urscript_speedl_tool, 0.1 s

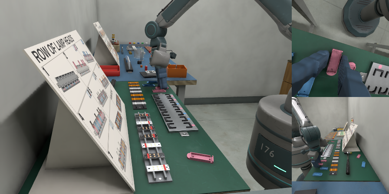R 87 295 927, 17 97 -19, 15 -22 -96, 26. Base. Camera 310, 1 35 94, 100 -2 0

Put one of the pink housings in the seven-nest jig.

speedl(in_tool([0.000, 0.000, 0.000, -0.02, 0.00, -0.04]), a=5)
rq_move(207)
set_base([0.000, 0.000, 0.00])
